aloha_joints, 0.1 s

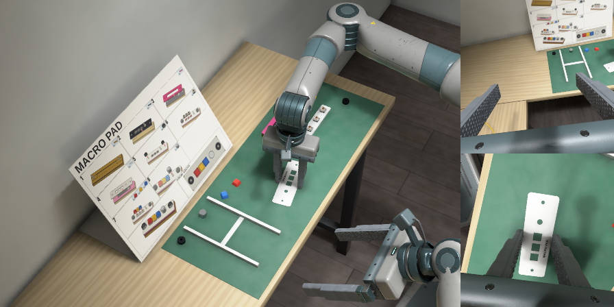R joints 85 53 -84 117 -92 92 -1, 536 -276 12, 0 0 -100, 91 -42 0, 47. L joints 89 50 -45 139 -102 88 48, 534 154 320, 69 -43 -58, -57 -82 -7, 128. Torso joints 565. Base. Camera 721 806 1423, -2 -64 -76, -100 8 -4
[1.550, 0.877, -0.780, 2.420, -1.781, 1.542, 0.840, 1.00, 1.486, 0.927, -1.475, 2.038, -1.608, 1.614, -0.024, 0.37, 0.565, 0.000, 0.000, 0.000]

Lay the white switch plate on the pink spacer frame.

[1.550, 0.877, -0.780, 2.419, -1.781, 1.542, 0.840, 1.00, 1.489, 0.927, -1.473, 2.036, -1.602, 1.617, -0.027, 0.32, 0.565, 0.000, 0.000, 0.000]
